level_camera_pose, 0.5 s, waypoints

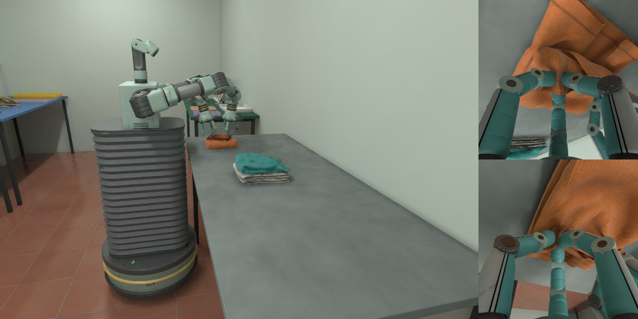R -59 415 1684, -12 99 -1, -96 -12 -25, 4, tips 0 -12 144, 7 4 143, -8 4 143. L -154 415 1658, 30 95 -6, 25 -1 97, 5, tips 0 12 143, 10 -5 143, -7 -4 142. Base. Camera 473, 1 32 95, 100 -2 0
R485604671488599499404488475004t500500500i500500500m500500500 L461604665530595494525499597005t500500500i500500500m500500500 B500500500

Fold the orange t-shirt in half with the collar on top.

R485604671488599499404488475012t500519488i477487483m523487482 L461604664529596494525499597008t500482489i477512483m521511485
